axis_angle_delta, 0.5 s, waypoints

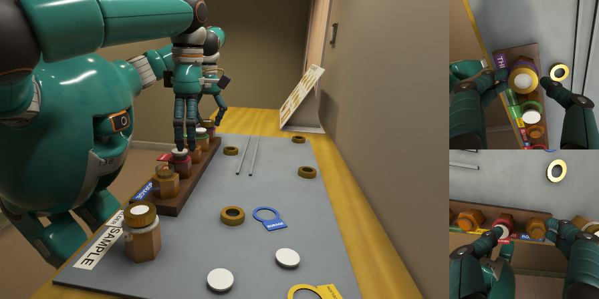R 441 -132 151, -1 0 -100, 29 -96 0, 68, tips 0 -43 146, 12 42 147, -12 42 147. L 369 181 103, 0 0 -100, 99 -13 0, 51, tips 0 34 145, 12 -34 146, -12 -34 147. Base. Camera 664 -628 330, -26 90 -36, 96 29 2

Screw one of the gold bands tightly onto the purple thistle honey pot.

right position: 0.0 0.0 0.0; gripper: 6.9; thumb: 0.0 0.0 0.0; index: 0.0 0.0 0.0; middle: 0.0 0.0 0.0
left position: 0.0 0.0 0.0; rotation: 0.00 0.00 1.00 11.0; gripper: 5.0; thumb: 0.0 -0.2 0.0; index: 0.0 0.2 0.0; middle: 0.0 0.2 0.0
